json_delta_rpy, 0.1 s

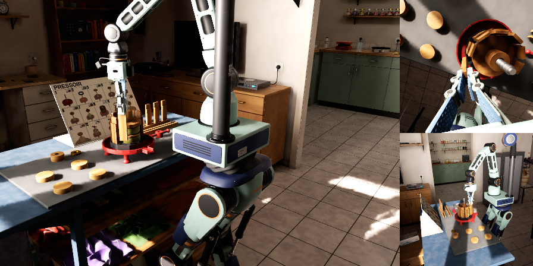R 373 158 1025, 0 -1 -100, 59 -81 0, 7. Base. Camera -650 911 1363, 61 -72 -33, -76 -65 1

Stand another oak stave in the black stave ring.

{"arm": {"position": {"x": 2.5, "y": -1.9, "z": -4.5}, "grip": 0.00}}
